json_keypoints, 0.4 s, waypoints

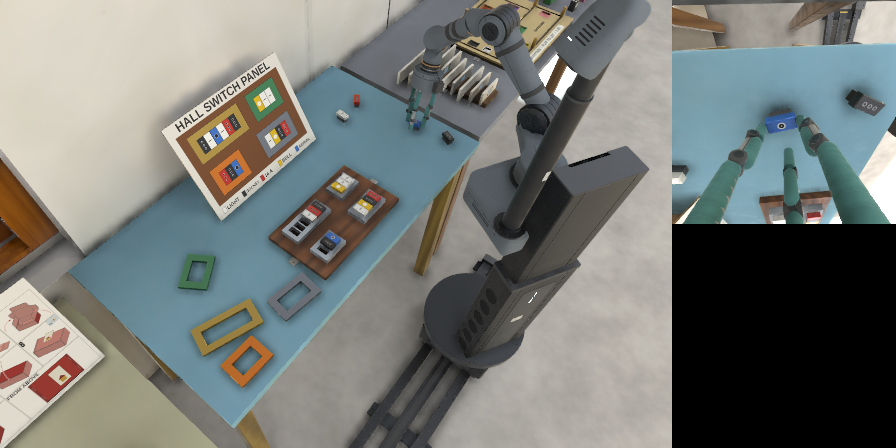R 512 156 991, -19 22 -96, -35 -92 -15, 51. Base. Camera -592 906 2219, 53 -22 -82, -36 -93 1
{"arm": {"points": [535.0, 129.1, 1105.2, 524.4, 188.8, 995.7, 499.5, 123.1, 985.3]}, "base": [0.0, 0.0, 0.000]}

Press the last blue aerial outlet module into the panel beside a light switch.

{"arm": {"points": [505.8, 185.2, 1161.9, 494.4, 239.5, 1051.3, 472.3, 184.2, 1042.9]}, "base": [-0.1, 0.0, 0.000]}
